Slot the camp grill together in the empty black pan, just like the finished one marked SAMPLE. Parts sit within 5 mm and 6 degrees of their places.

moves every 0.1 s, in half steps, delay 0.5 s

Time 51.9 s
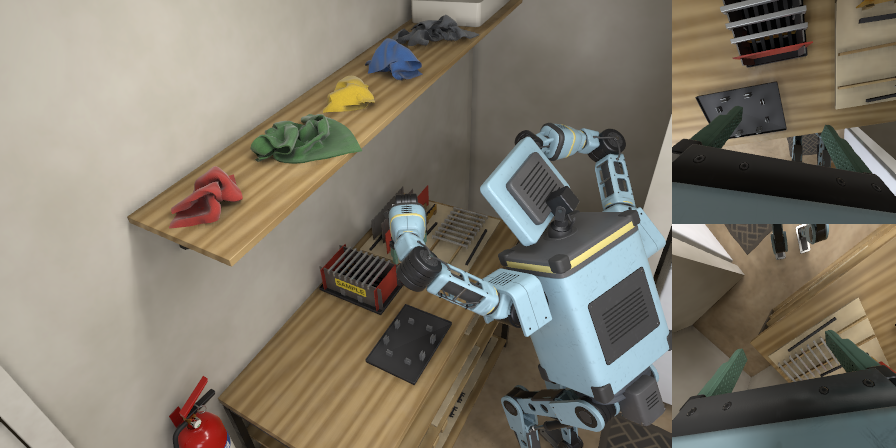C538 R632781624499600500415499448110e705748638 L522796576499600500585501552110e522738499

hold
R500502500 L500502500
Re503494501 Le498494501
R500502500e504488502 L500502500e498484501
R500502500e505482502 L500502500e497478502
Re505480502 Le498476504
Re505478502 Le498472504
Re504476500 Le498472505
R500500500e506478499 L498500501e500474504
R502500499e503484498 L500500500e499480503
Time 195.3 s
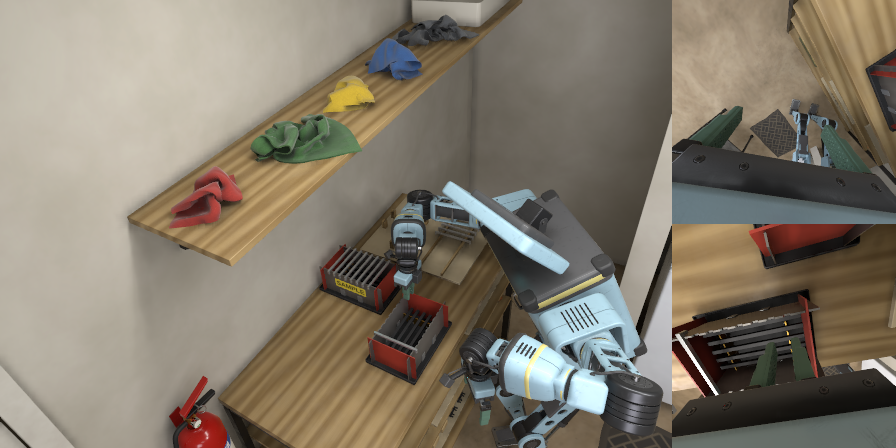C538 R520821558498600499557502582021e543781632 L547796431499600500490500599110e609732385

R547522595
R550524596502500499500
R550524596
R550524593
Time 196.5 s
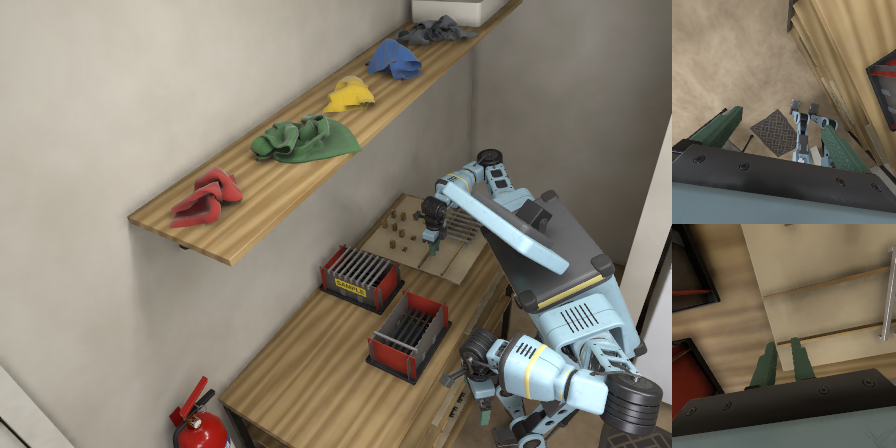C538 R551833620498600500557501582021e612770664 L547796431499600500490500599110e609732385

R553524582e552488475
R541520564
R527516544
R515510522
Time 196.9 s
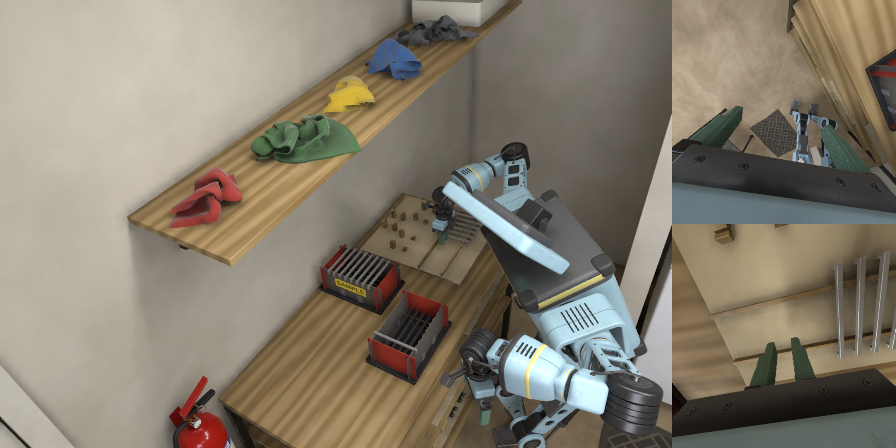C538 R564840643498600500558501582021e638762658 L547796431499600499490500599110e609732385

hold
hold
hold
hold
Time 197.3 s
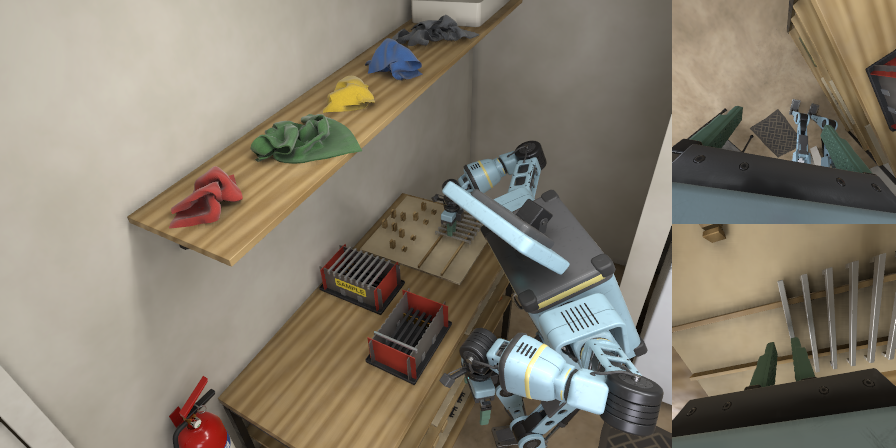C538 R574844658498600500558501582021e647760654 L547796431499600499490500599110e609732385

R500516500
R499532498499502498500
R499534498
R499528498
R500516500
hold
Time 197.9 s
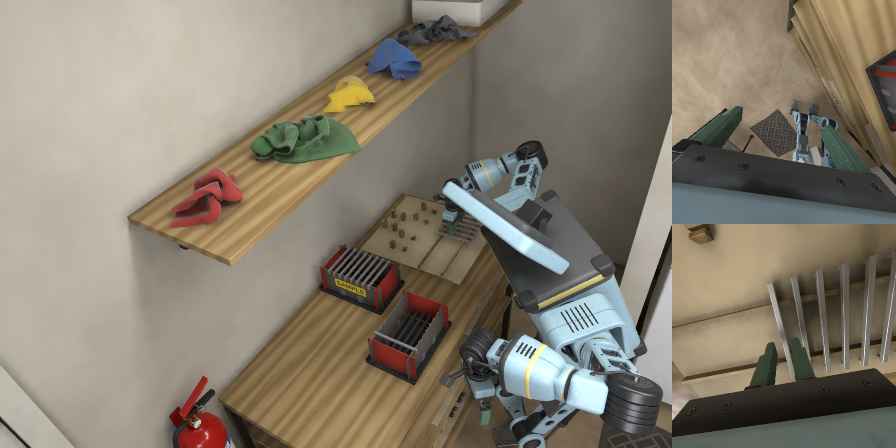C538 R574845658498600500557501582021e647760654 L547796431499600499490500599110e609732385

hold
R500500500500500500479
hold
hold
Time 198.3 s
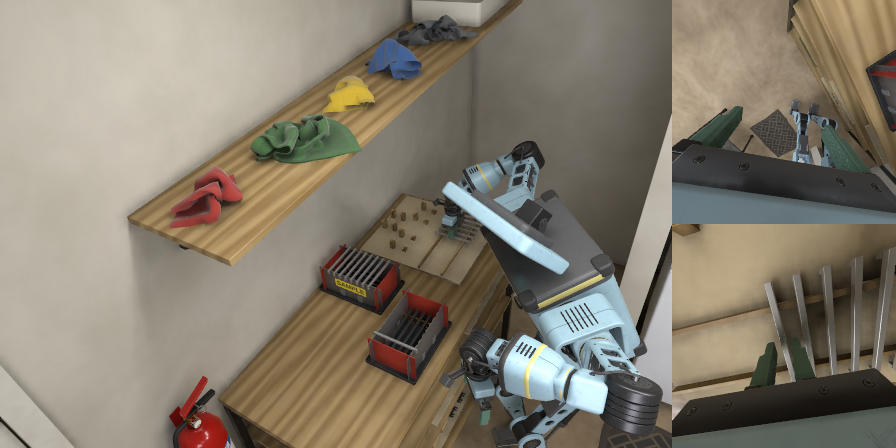C538 R574851658499600500558501581021e644761655 L547796431499600499490501599110e609732385

hold
hold
hold
R500474500e512500493
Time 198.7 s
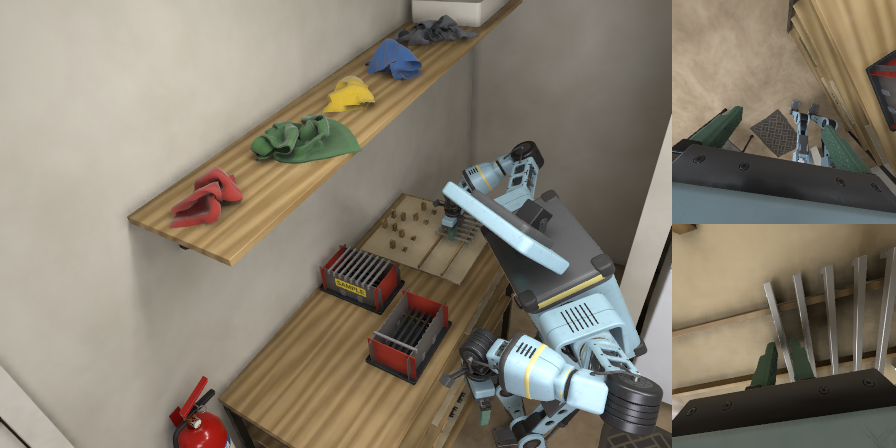C538 R574852658499600500558501581008e644761655 L547796431499600499490500599110e609732385

R497450495e519496489
R484446477e507494496
R471452457e490498506
R455462433e466504517
R447468418e448510525
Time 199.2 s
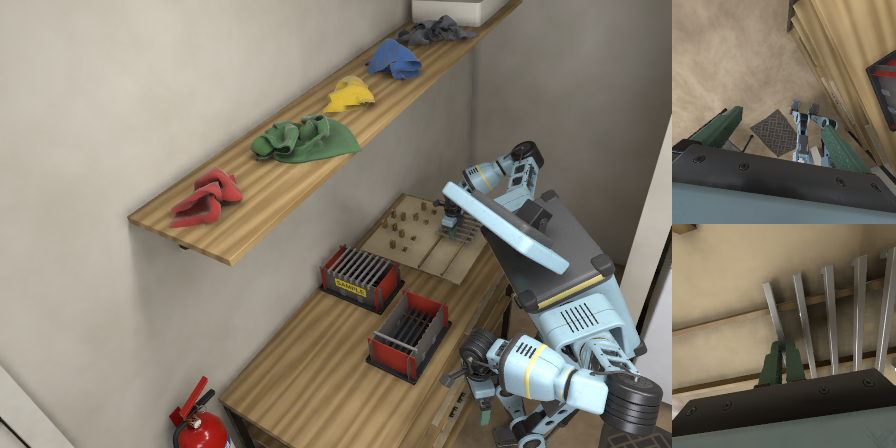C538 R574852658499600500558501581007e644761655 L547796431499600499490500599110e609732385

R444468410e433516528
R444468410e422522528
R444470410e409526526
R445470407e397530521
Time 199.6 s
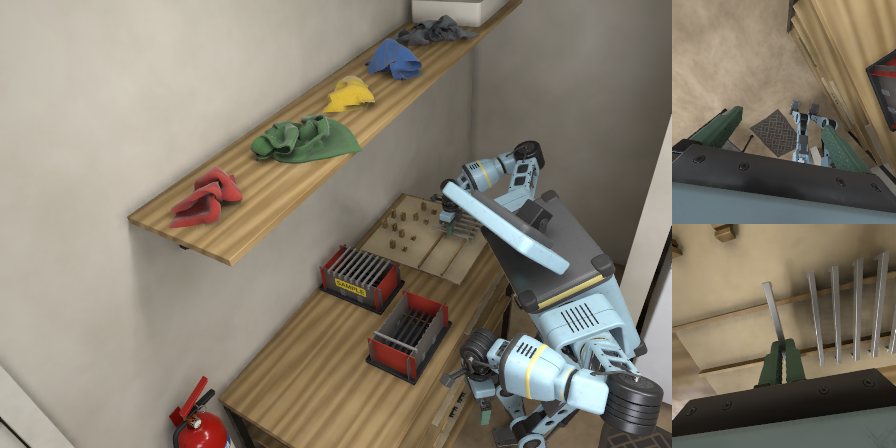C538 R570840651499600500558501581007e645761655 L547795431499600499490500599110e609732385

R448468408
R448468408
R448468408
R450472407
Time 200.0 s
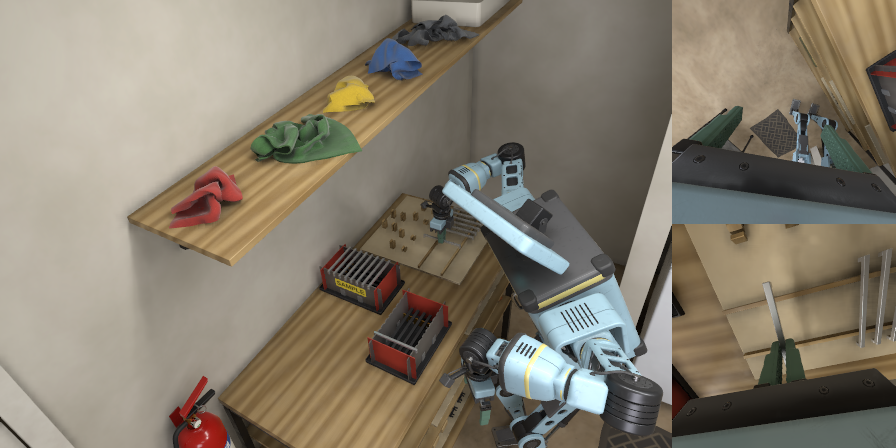C538 R557833631499600500558501581007e631764661 L547796431499600499490501599110e608731385

R450478404
R449484402500498500500e364526455
R448492401
R450496400
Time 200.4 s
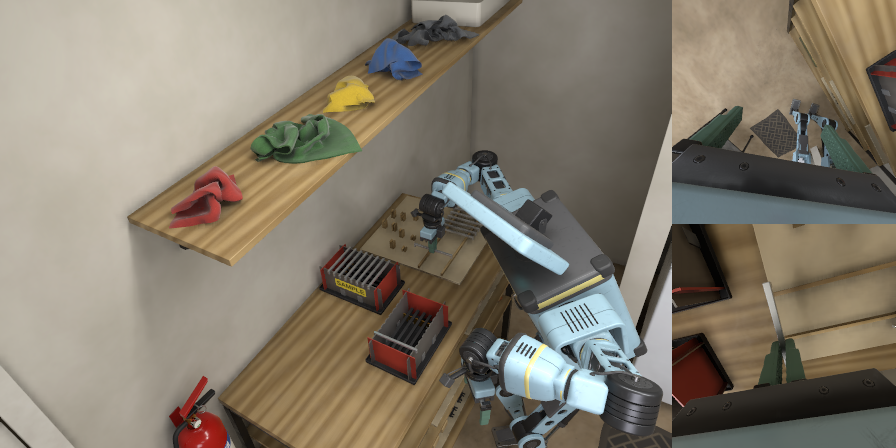C538 R546826611499600500558501581007e606771664 L547796431499600499490501599110e609732385

R455498399498500501500
R455498399
R455498399
R455498397
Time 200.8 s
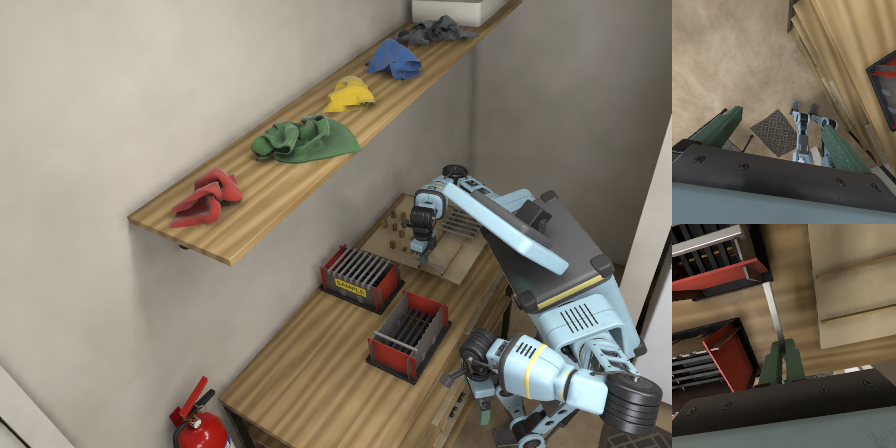C538 R533821587500600500558500582007e569779654 L547796431499600499490501599110e609732385

R457498396
R458498397e442484409
R458500397e451470408
R458500397e458478405
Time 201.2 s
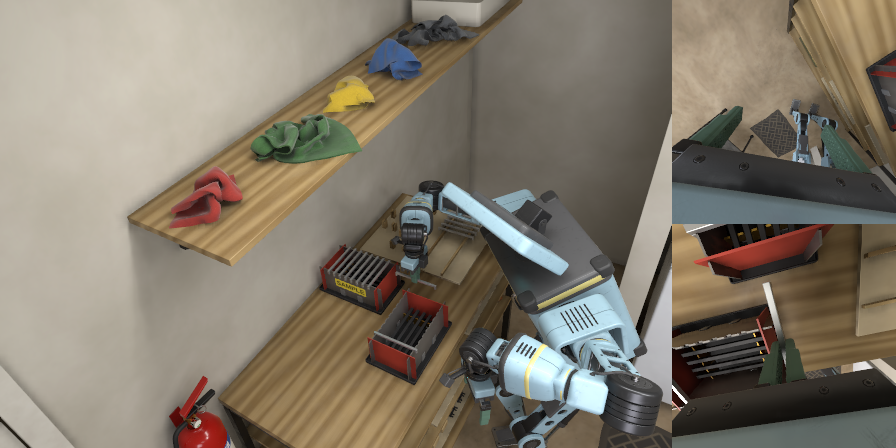C538 R524821567500600499558501582007e551782642 L547796431499600499490501599110e609732385

R461508398e465494405
R464512403497498502500
R473514423
R480514449498500501500
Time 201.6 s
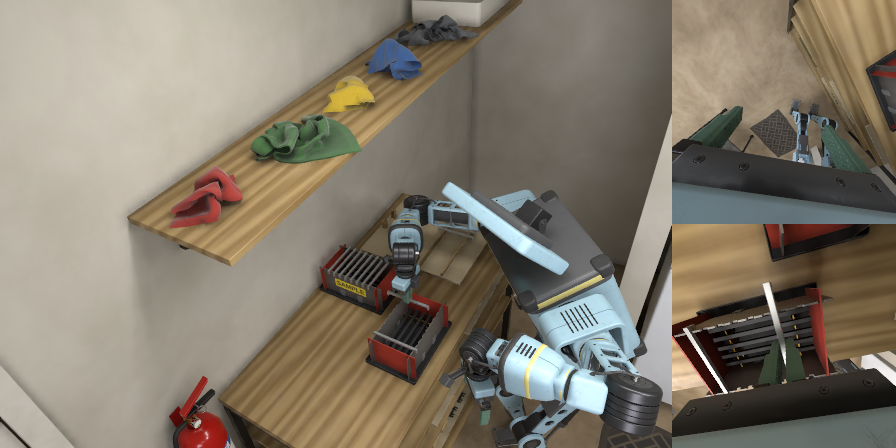C538 R513820541500600500558501582007e533780615 L547795431499600499490501599110e609731385

R489510476
hold
hold
hold
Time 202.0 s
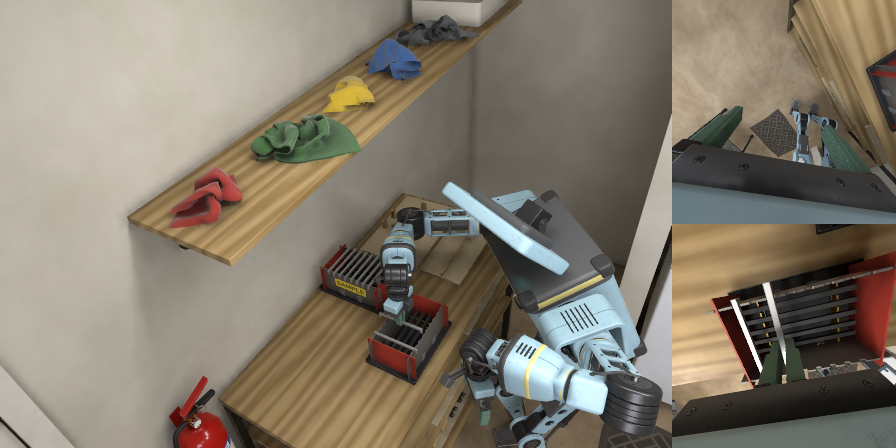C538 R506822522500600499557501582007e527779599 L547796431499600499490501599110e608732385

R502510499
R502520499
R502522499
R500520500
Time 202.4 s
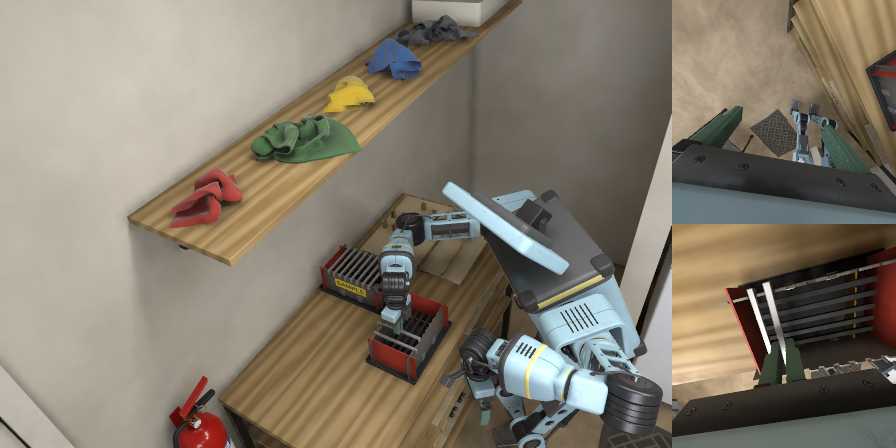C538 R505824518499600498557502582007e526780593 L547796431499600499490501599110e609732385

R500520500
R500518500
R500510500
hold
